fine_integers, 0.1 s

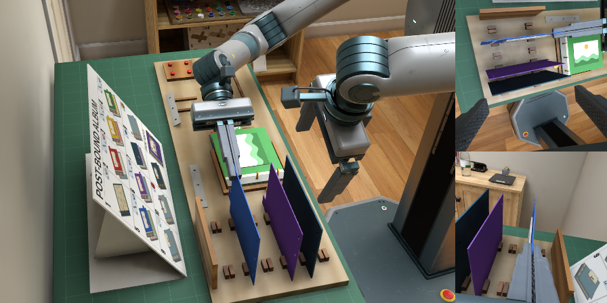R 672 175 157, 9 92 -38, 100 -9 3, 1. L 585 327 303, -3 -36 -93, -8 -93 36, 128. Base. Camera 959 926 924, -25 -71 -66, -95 31 3
67225,17494,15730,-15582,-14520,-10760,103,58539,32712,30332,27734,-1202,-257,12800,0,0,0

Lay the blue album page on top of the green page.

67218,15478,19591,-15560,-14434,-10735,0,58526,32690,30356,27736,-1203,-256,12800,4,3,2
